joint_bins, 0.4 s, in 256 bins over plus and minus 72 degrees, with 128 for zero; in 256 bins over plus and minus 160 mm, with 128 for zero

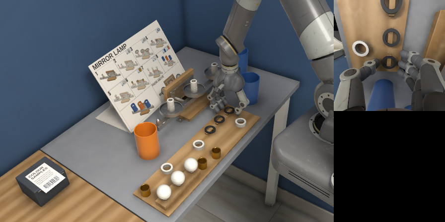R joints 8 36 -4 119 -2 29 -32, 514 -88 33, 0 0 -100, 99 15 0, 48, tips 0 -37 176, 30 35 178, 0 35 178, -30 35 178. Torso joints 814. Base. Camera -240 796 948, 62 -48 -62, -66 -74 -9

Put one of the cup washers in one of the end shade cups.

128 128 128 128 128 128 128 66 128 132 128 128 123 128 128 124 128 128 124 128 128 128 128 128
